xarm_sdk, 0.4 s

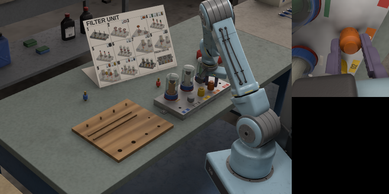R 22 -475 910, -12 -15 -98, -81 58 1, 28. Base. Camera 802 1040 1918, -26 -80 -55, -96 29 4
arm.set_servo_cartesian([22.4, -474.6, 909.8, 179.7, -11.2, -125.4])
arm.set_gripper_position(326)
base.move(0.0, 0.0, 0.0)

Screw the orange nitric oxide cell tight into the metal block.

arm.set_servo_cartesian([17.6, -479.5, 908.9, 180.2, -10.8, -150.9])
arm.set_gripper_position(238)
base.move(-0.1, -0.1, 0.0)
